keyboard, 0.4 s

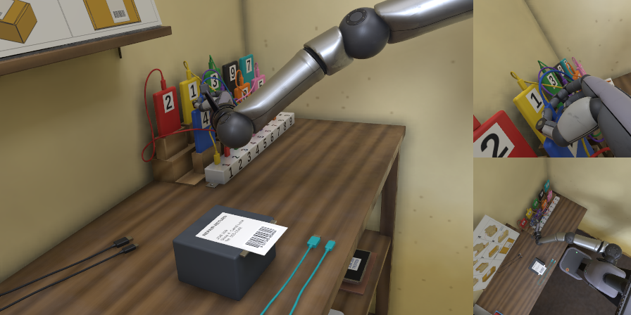R -106 249 974, -79 6 61, 60 -16 78, 0, tips 17 31 89, 15 48 92, 5 38 52, -9 36 47. Base. Camera 419, -3 38 93, 100 8 0

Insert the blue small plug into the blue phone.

> f3 l3 thumb -2 -1 1 index 0 -1 -1
